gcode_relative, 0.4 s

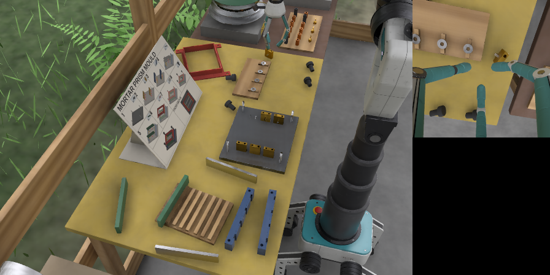R 420 -468 106, 0 2 -100, -37 -93 -2, 39, tips 0 -26 200, 23 13 199, -23 13 200. Base. Camera 227 1022 1166, 22 -63 -74, -96 -28 -4

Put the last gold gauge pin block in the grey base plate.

G91 G1 X6.3 Y-23.2 Z0.2 A-0.2 B0.2 C-1.1 S39.5
